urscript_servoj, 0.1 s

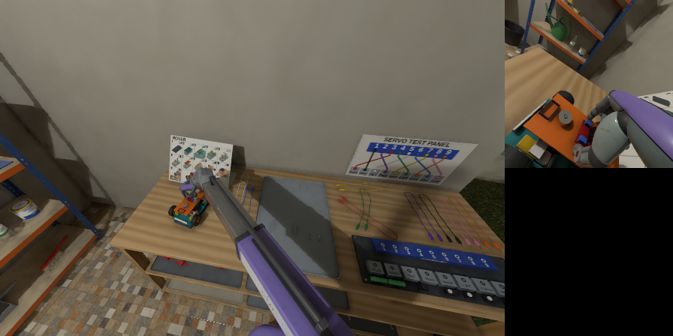R joints -42 84 272 27 -53 -45, 621 622 914, 1 4 -100, 24 97 4, 27, tips 16 15 122, 15 78 123, 7 34 79, -9 30 71, -17 30 62. Torso joints 691. Base. Camera 40 187 1679, 75 13 -65, 17 -99 0
servoj([-0.7330, 1.4651, 0.272, 0.4644, -0.9224, -0.7814])
rq_move(182)
set_thumb([0.016, 0.015, 0.122])
set_index([0.015, 0.078, 0.123])
set_middle([0.007, 0.034, 0.079])
set_ring([-0.009, 0.030, 0.071])
set_little([-0.017, 0.030, 0.062])
set_torso([0.691])
set_base([0.000, 0.000, 0.0000])

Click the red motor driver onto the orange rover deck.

rq_move(186)
set_thumb([0.016, 0.017, 0.122])
set_middle([0.006, 0.035, 0.084])
set_ring([-0.009, 0.030, 0.076])
set_little([-0.017, 0.032, 0.068])
